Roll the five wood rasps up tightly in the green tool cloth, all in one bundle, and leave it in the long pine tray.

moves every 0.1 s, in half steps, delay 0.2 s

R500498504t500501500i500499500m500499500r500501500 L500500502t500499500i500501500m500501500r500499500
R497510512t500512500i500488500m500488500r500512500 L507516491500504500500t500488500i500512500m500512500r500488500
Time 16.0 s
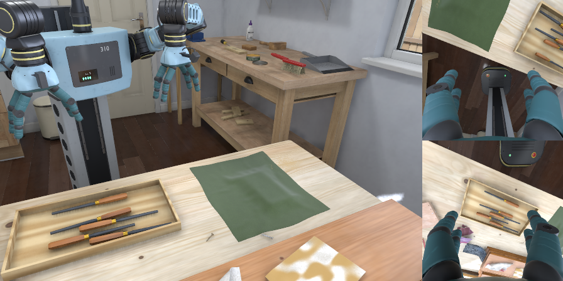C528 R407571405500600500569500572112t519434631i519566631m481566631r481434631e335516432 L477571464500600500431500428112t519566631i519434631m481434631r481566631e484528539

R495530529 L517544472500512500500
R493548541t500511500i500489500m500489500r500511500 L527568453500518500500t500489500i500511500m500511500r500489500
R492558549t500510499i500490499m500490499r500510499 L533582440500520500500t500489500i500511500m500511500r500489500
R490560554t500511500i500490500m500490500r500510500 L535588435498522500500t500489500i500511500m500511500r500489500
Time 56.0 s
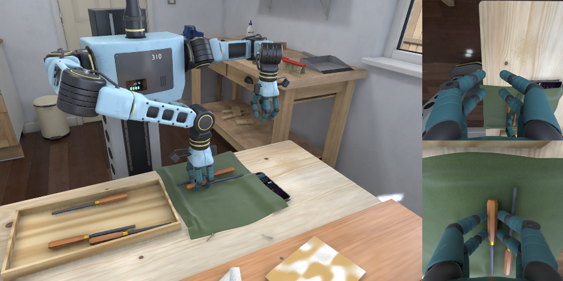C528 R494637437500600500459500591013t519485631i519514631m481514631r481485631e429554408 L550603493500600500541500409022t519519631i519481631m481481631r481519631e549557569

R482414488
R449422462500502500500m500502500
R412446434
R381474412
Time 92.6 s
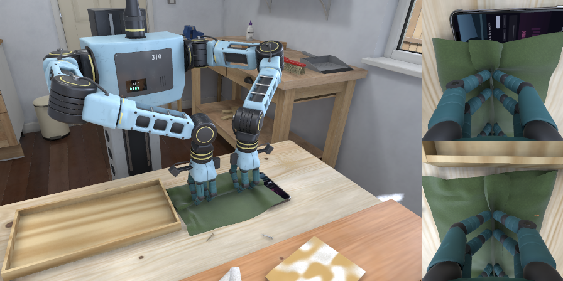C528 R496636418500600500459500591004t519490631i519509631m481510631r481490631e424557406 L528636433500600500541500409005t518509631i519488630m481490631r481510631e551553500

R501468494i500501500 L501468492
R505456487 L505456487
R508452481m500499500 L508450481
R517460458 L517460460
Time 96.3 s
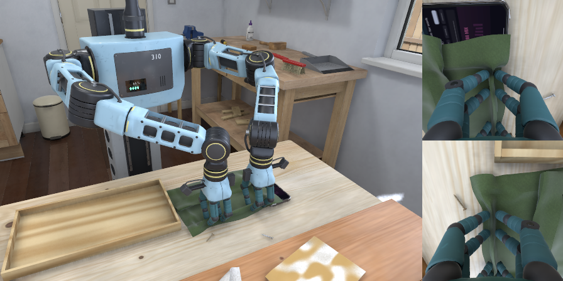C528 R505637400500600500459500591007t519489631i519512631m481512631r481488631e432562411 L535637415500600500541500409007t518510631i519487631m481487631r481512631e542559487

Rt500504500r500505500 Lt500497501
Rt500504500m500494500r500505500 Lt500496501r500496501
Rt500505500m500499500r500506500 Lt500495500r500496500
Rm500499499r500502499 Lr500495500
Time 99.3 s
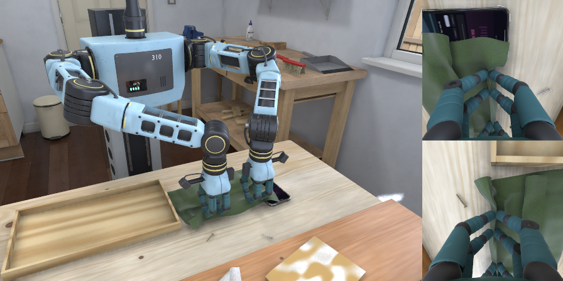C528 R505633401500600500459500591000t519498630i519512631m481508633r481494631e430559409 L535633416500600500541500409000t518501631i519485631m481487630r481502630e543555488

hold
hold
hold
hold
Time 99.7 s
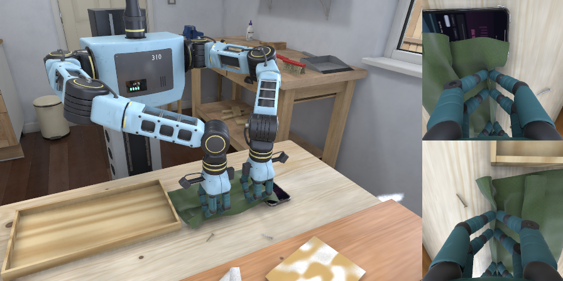C528 R505633401500600500459500591000t519498630i519512631m481508633r481494631e430559409 L535633416500600500541500409000t518501631i519485631m481487630r481502630e543555488

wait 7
R487472524 L489472524
R477446547 L479444545
R466424569e470444481 L468424568
R461420581 L463420579
R456430590 L458432590
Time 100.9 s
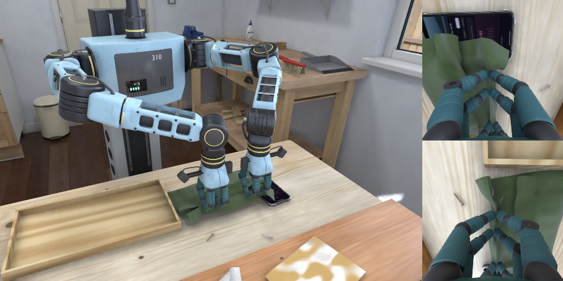C528 R503628405500600500459500591000t519498630i519512631m481508633r481494631e429557408 L533628419500600500541500409000t518501631i519485631m481487630r481502630e545552491

R453444596 L457448596
R452466600 L454468600
R450486603 L452488600
R453508598 L455508596
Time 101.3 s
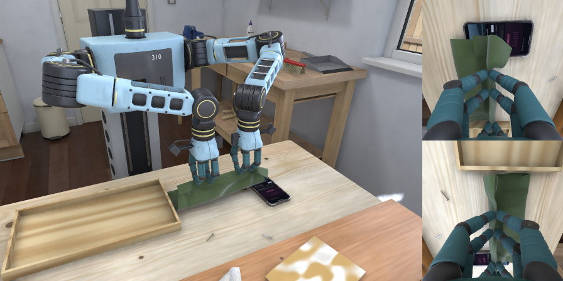C528 R497618419501600500459501591000t519498630i519512631m481508633r481494631e423548405 L527618433500600499541499409000t518501631i519485631m481487630r481502630e551545502

R456526590 L458526588
R461540579 L463538577
R466550571 L468548568
R472554556 L474552555
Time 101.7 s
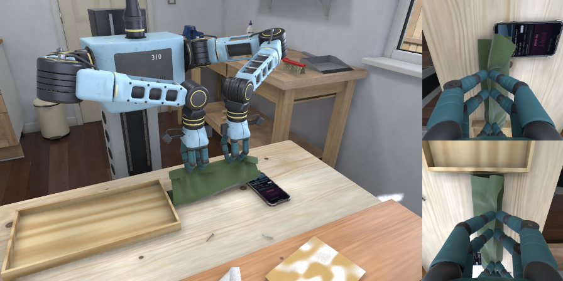C528 R490619434501600500459501591000t519498630i519512631m481508633r481494631e421546405 L521619447500600499541499409000t518501631i519485631m481487630r481502630e555544512

R479556545 L479554543
R482554534 L484554532
R485552528 L485552526e502516496
R483544528 L485544528
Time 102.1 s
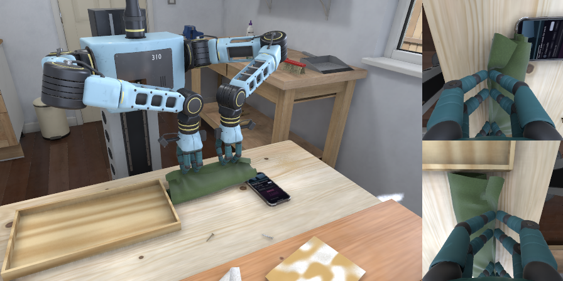C528 R486627442500600500459500591000t519498630i519512631m481508633r481494631e423549405 L517628456500600500541500409000t518501631i519485631m481487630r481502630e557547515

R484536532 L484534532
R480524539 L482522538
R480516539 L482514538
R485506530 L485506530
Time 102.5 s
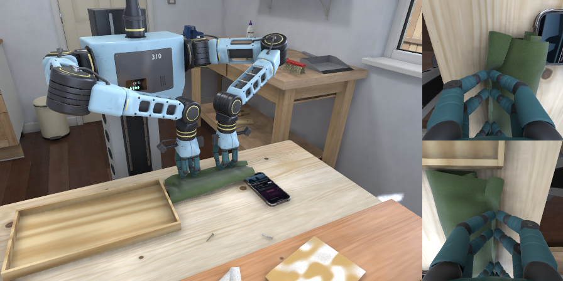C528 R484635447500600500459500591000t519498630i519512631m481508633r481494631e425552406 L515635460500600500541500409000t518501631i519485631m481487630r481502630e557549516

hold
L495500507
R496500502
hold
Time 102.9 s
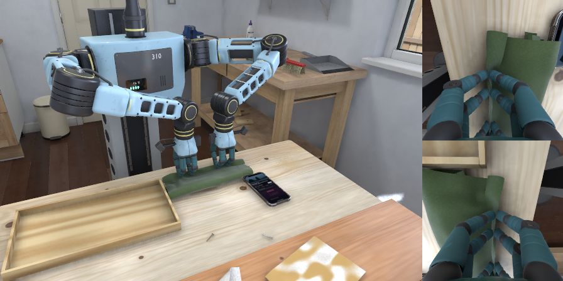C528 R482636451500600500459500591000t519498630i519512631m481508633r481494631e426553407 L513636464500600500541500409000t518501631i519485631m481487630r481502630e558550518

hold
hold
hold
Rt500511494r500521489 Lm500518492
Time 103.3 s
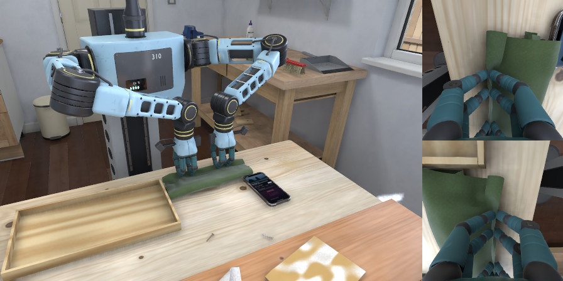C528 R482636451500600500459500591000t519498630i519512631m481508633r481494631e426553407 L513636464500600500541500409000t518501631i519485631m481487630r481502630e558550518

R498498502t500506496i500485493m500483490r500514492 L498498502t500494495i500515494m500514494r500490493
R497496504t500496500i500495498m500496496r500501498 L497496504t500505499i500507498m500505498r500502498
R495496509t500489501i500502500m500505498r500493500 L495496509t500513500i500501500m500499500r500511500
R493494511t500488501i500503500m500506499r500491500 L493494511t500513501i500498501m500497501r500512501
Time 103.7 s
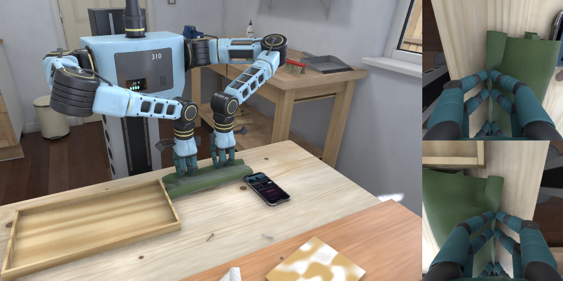C528 R482636451500600500459500591000t519497630i519512631m481509633r481494631e426553407 L513636464500600500541500409000t518502630i519486630m481487630r481503630e558550518

R493492511t500489501m500507500r500490501 L493492511t500511501r500511501
R495478509t500495500m500504500r500495500 L495478511t500504501r500506501
R495462507t500499500 L495464509r500502500
R497450504 L495452507t500499500
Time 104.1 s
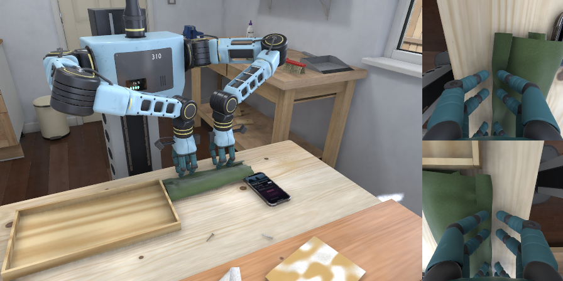C528 R481635453500600500459500591013t519485631i519514631m481514631r481486631e426553407 L512635466500600500541500409013t518515631i519486631m481486631r481514631e558550519

R496446502r500501500 L496446502r500499500
R505446491 L501446490
R513450476 L505450475
R523462459 L513460456
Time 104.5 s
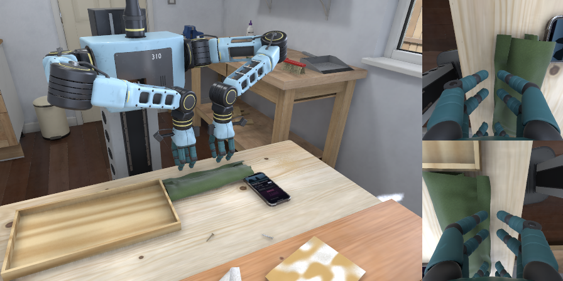C528 R481628453500600500459500591014t519485631i519515631m481515631r481485631e425550406 L512628467500600500541500409013t518515631i519485631m481485631r481515631e558548521

R532474444e492488499 L517472440e490482463
R539482435 L522480429
R538486433 L522484429
R528490450 L516490448
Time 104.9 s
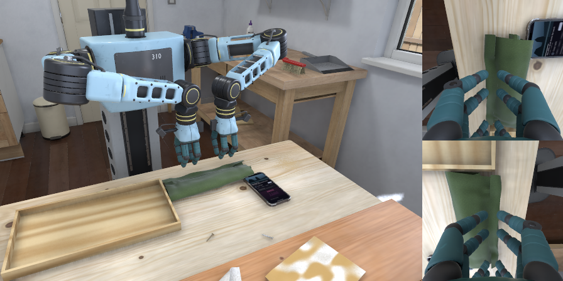C528 R485622447500600501459499591014t519485631i519515631m481515631r481486631e424547406 L514622460500600501541501409013t518515631i519485631m481485631r481514631e557545519

L509494471
hold
hold
L498498500
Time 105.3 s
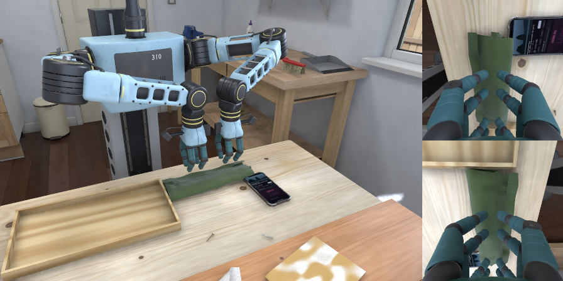C528 R489621440500600501459499591014t519485631i519515631m481515631r481486631e423547406 L517621452500600501541501409013t518515631i519485631m481485631r481514631e556544514

hold
hold
R501498506500498500500 L501498506 B501499498
R505498511500496500500 L506498513500498500500 B502498495
R512498519 L511500523500496500500 B503497491
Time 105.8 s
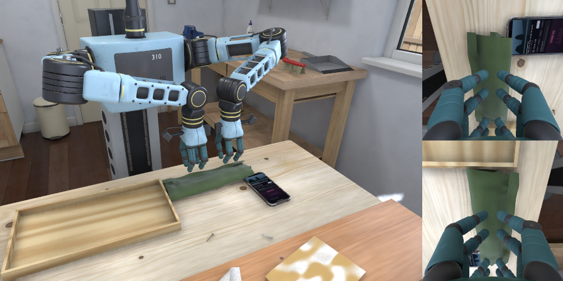C528 R490620439500600500459500591014t519485631i519515631m481515631r481486631e423547406 L517620451500600500541500409013t518515631i519485631m481485631r481514631e556544513

R519500526500494500500 L516500532500492500500 B503495487
R524500535500492500500 L519500542500492500500 B504494483
R527500541500490500500 L522498550500490500500 B506493481
R530500545500490498500 L527498555500490500500 B507492479
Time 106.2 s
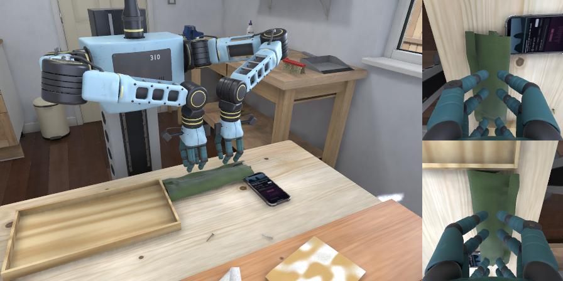C528 R489620439500600500459499591014t519485631i519515631m481515631r481486631e423547406 L516621451500600500541500409013t518515631i519485631m481485631r481514631e556544512

R534500548500488498500 L531500559500488500500 B506491478
R534498550500488498500 L529500561502488500500 B506492477
R534496552500488498500 L527498561502488498500 B506492478
R534498550500490500500 L527498559502490498500 B506492479
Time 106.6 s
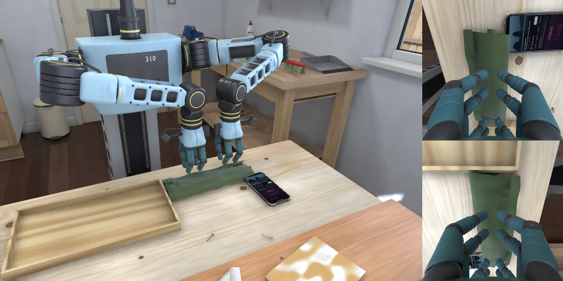C528 R489621438500600500460500592014t519485631i519515631m481515631r481486631e421548406 L516621450499600500540500408013t518515631i519485631m481485631r481514631e557545511

R532500545500490500500 L526500553502490500500 B506493481
R525500539500492500500 L522498546500492500500 B505494484
R522500532500492498500 L519500540500492500500 B504495487
R515498526 L514500533 B502497491
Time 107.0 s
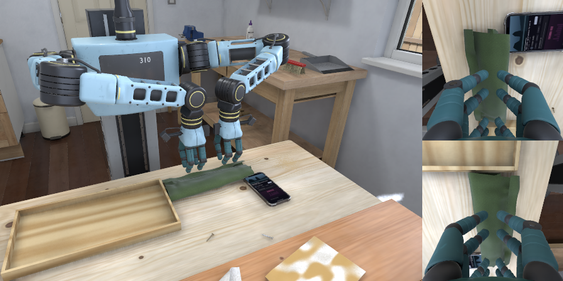C528 R489620438499600500460500592014t519485631i519515631m481515631r481486631e421548407 L516620450500600500540500408013t518515631i519485631m481485631r481514631e558548511

R508498517500496498500 B501498495
L503498512
hold
hold
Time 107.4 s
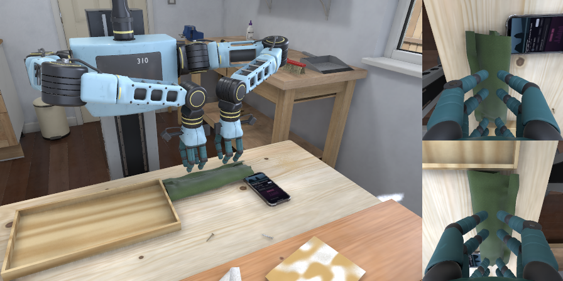C528 R489620439500600500459500591014t519485631i519515631m481515631r481486631e421549408 L516621451500600500541500409013t518515631i519485631m481485631r481514631e557550514

hold
R501512492500498500500t500495500i500505500m500505500r500494500 L499512494500498500500t500505500i500495500m500495500r500505500
R504524483500496500500t500483500i500517500m500517500r500482500 L503524490500496500500t500517500i500483500m500483500r500517500
R506534479t500472500i500529500m500529500r500471500 L504534485500494500500t500528500i500472500m500472500r500529500
R506538479500496500500t500469500i500532500m500532500r500468500 L504538485t500531500i500468500m500468500r500533500
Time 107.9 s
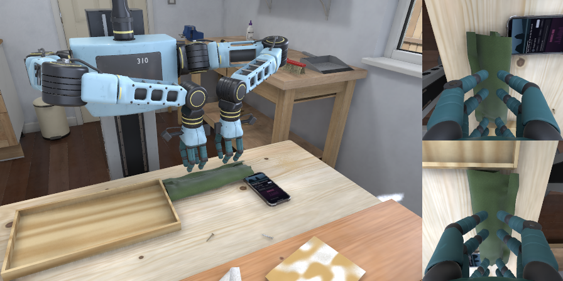C528 R489621439500600500459500591015t519484631i519515631m481515631r481485631e421549408 L517621451500600500541500409015t518515631i519485631m481485631r481515631e557550514

R503540488 L503540492r500524500
R499540494 L500540496
R498542498 L498540500
R498542500 L498540500
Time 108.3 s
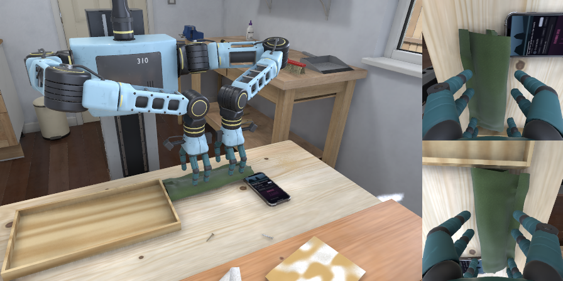C528 R491627436500600501457499590076t519453631i519545632m481545632r481455632e422552408 L518627449500600500543500410076t518547632i519455632m481455632r481545632e557551511

R498542500 L498540502
R498538500 L498538500
R496528502 L498528502500500498500
hold
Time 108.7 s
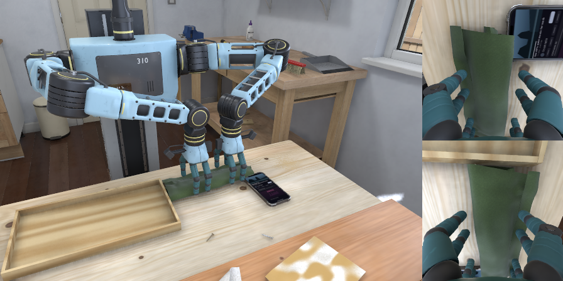C528 R491633436500600500456500590085t519449631i519550631m481551631r481449631e423556409 L518633449500600500543500410085t518550631i519449631m481449631r481550631e557553509

hold
hold
hold
Rt500506500i500494500m500494500r500505500 Lt500495500i500505500m500505500r500495500
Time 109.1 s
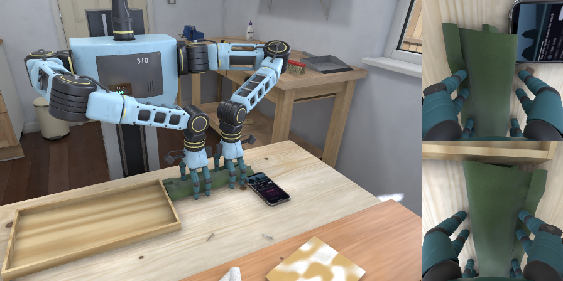C528 R490637436500600500456500590085t519449631i519550631m481551631r481449631e423558409 L518637449500600500543500410085t518550631i519449631m481449631r481550631e557554508

Rt500512500i500488500m500488500r500511500 Lt500488500i500512500m500511500r500489500
Rt500512500i500488500m500488500r500511500 Lm500511500r500489500
Rt500512500i500488500m500488500r500511500 Lt500489500i500511500m500511500r500489500
Rt500512500i500488500m500488500r500511500 Lt500488500i500511500m500511500r500489500
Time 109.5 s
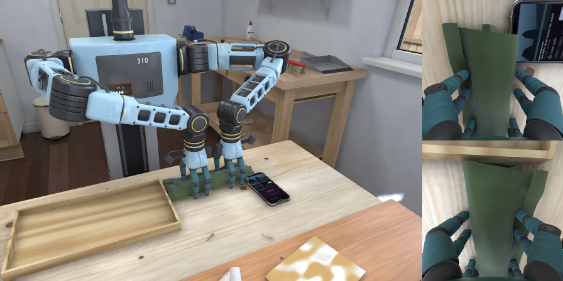C528 R490637436500600500456500590072t519457631i519544631m481544631r481455631e423558409 L518637449500600500543500410072t518543631i519455631m481455631r481545631e557554508

Rt500499500i500488500m500488500r500512500 Lt500488500i500512500m500511500r500489500
Ri500488500m500488500r500512500 Lt500488500i500512500m500512500r500488500
Ri500488500m500488500r500512500 Lt500487500i500512500m500512500r500488500
Rt500503500i500499500m500499500r500501500 Lt500501500i500498500m500498500r500487500
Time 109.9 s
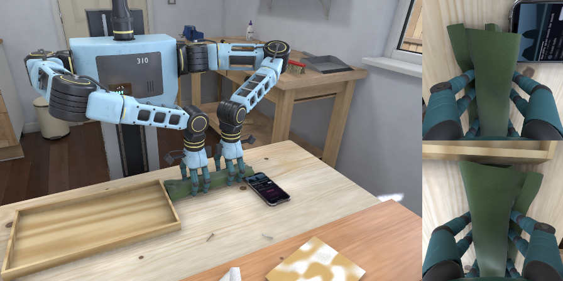C528 R490637436500600500456500590055t519464631i519535631m481534631r481466632e423558409 L518637449500600500543500410051t518532632i519465632m481464631r481534632e557554508

Rt500510500i500497499m500496499r500504499 Lr500487499
Rt500510500i500490500m500490500r500511500 Lt500495498i500507498m500507498r500494498
Rt500512500i500487500m500488500r500513500 Lt500490498i500513498m500513498r500495498
Rt500512500 Lr500497498
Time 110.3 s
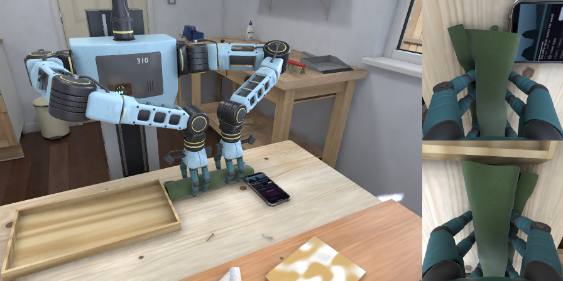C528 R490637436500600500456499590046t519466631i519528631m481528631r481472631e423558409 L518637449500600500543500410045t518529632i519468632m481467632r481521632e557554508

Rt500512500i500493499m500500499r500502499 Lt500498500i500503500m500503500r500496500
Rt500502499m500494498r500508497 Lt500498501i500504500m500503500
Rt500505498i500487496m500487496r500514496 Li500504501m500503501r500502501
Rt500504498 Lt500497500
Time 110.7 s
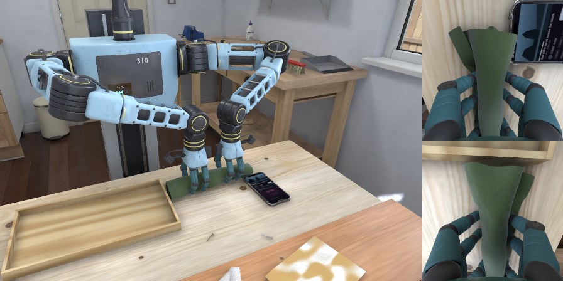C528 R490637436500600500457499590028t519477632i519521632m481523632r481476633e423557409 L518637449500600500543500410026t518520630i519478631m481477630r481519631e557554508

Rr500513497 Lt500497500i500505500m500504500r500503500
Rm500494499 Li500505500m500505500
Rm500495499 Li500504499m500503499r500496499
Lt500496498i500509497m500506498r500491498
